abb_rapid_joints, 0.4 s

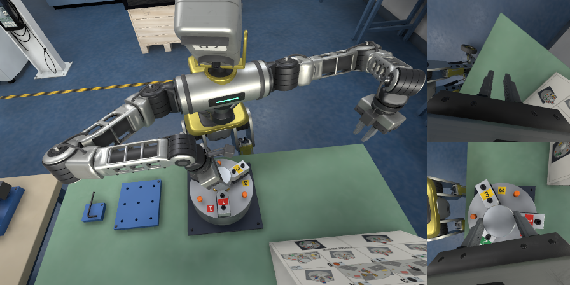R joints 101 50 -84 130 -69 73 -16, 308 -76 167, -5 41 -91, 99 10 -1, 64. L joints 105 94 -81 122 -77 111 -49, 290 400 181, 0 0 -100, 98 18 0, 23. Torso joints 327. Base. Camera 603 -133 757, -58 9 -81, 23 97 -6
T_ROB_R: MoveAbsJ [100.7,50.4,-84.2,129.7,-68.9,73.1,-15.9], vmax, fine, tool0;
T_ROB_R: g_MoveTo 64.5;
T_ROB_L: MoveAbsJ [105.5,93.6,-81.3,122.3,-77.5,111.0,-48.7], vmax, fine, tool0;
T_ROB_L: g_MoveTo 23.0;
Set_torso [326.6];
Set_base [0.0,0.0,0.0];

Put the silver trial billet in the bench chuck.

T_ROB_R: MoveAbsJ [100.4,50.5,-84.4,130.0,-69.4,72.8,-15.8], vmax, fine, tool0;
T_ROB_R: g_MoveTo 54.4;
Set_base [-0.1,0.0,0.0];
